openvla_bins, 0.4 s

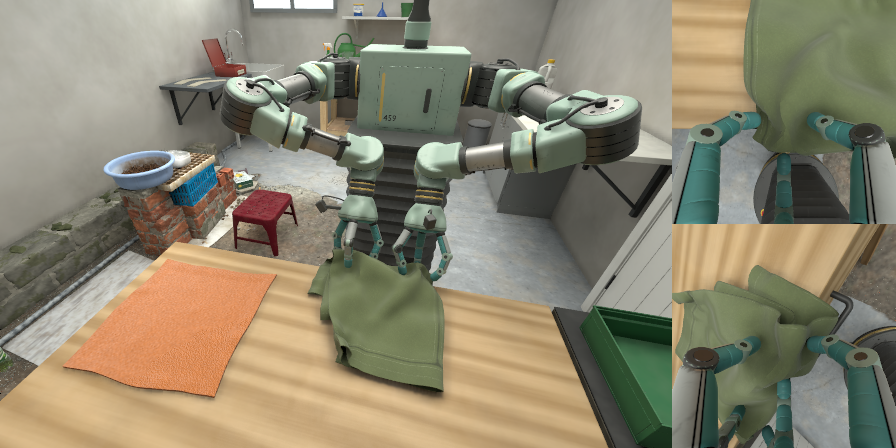R 39 82 721, -13 99 9, 28 -5 96, 60, tips 0 -38 146, 33 19 147, -33 19 146. L 186 104 691, -12 99 9, -94 -9 -33, 60, tips 0 38 146, 33 -19 147, -33 -19 146. Base. Camera 1358, 1 -82 -57

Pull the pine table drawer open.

129 123 132 135 129 127 108 128 128 128 128 128 128 128 128 128 130 123 132 134 129 127 107 128 128 128 128 128 128 128 128 128 128 128 128
